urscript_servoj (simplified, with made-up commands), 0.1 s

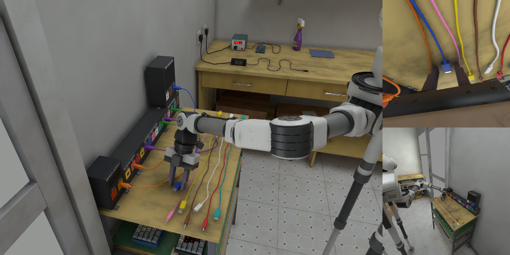R joints -56 102 109 95 -79 -81 -118, 784 192 16, 8 38 -92, -98 22 0, 37. Torso joints 592. Base. Camera 525 847 721, 25 -79 -56, -96 -29 -2
servoj([-0.9801, 1.7730, 1.8938, 1.6598, -1.3810, -1.4109, -2.0619])
rq_move(168)
set_torso([0.592])
set_base([0.000, 0.000, 0.0000])

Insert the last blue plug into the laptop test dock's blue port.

servoj([-0.9772, 1.7710, 1.8940, 1.6618, -1.3796, -1.4123, -2.0671])
set_base([0.000, 0.000, 0.0001])
